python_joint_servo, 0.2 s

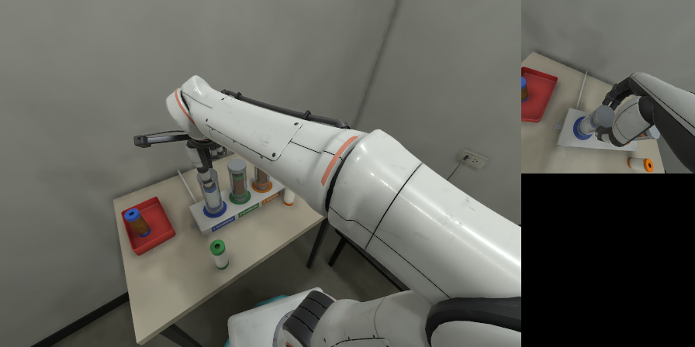R joints -25 -19 114 -34 60 15, 498 169 209, 0 0 -100, 100 2 0, 56, tips 21 26 177, 34 103 178, 8 103 179, -14 61 79, -31 60 72. Torso joints 315. Camera 21 134 609, 72 -21 -67, -28 -96 0
arm.servo_j([-0.441, -0.323, 1.996, -0.597, 1.043, 0.264])
arm.gripper.move(0.056)
arm.move_thumb(0.021, 0.026, 0.177)
arm.move_index(0.034, 0.103, 0.178)
arm.move_middle(0.008, 0.103, 0.179)
arm.move_ring(-0.014, 0.061, 0.079)
arm.move_little(-0.031, 0.060, 0.072)
torso.move(0.315)

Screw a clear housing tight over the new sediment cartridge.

arm.servo_j([-0.441, -0.323, 1.996, -0.597, 1.045, 0.263])
arm.gripper.move(0.058)
arm.move_thumb(0.021, 0.025, 0.177)
arm.move_index(0.034, 0.104, 0.178)
arm.move_middle(0.008, 0.104, 0.178)
arm.move_ring(-0.015, 0.061, 0.079)
arm.move_little(-0.031, 0.060, 0.073)
